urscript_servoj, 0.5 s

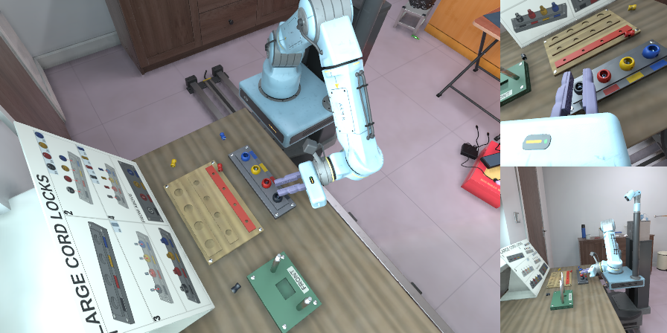R joints -60 39 16 99 -118 107 -76, 409 432 64, 90 -34 -26, -36 -93 -1, 16. Torso joints 277. Base. Camera 682 671 695, -32 -43 -85, -83 55 4
servoj([-1.0432, 0.6774, 0.2766, 1.7328, -2.0635, 1.8660, -1.3239])
rq_move(199)
set_torso([0.277])
set_base([0.000, 0.000, 0.0000])

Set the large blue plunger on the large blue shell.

servoj([-0.9956, 0.7453, 0.2184, 1.3699, -1.7364, 2.2323, -1.5675])
rq_move(184)
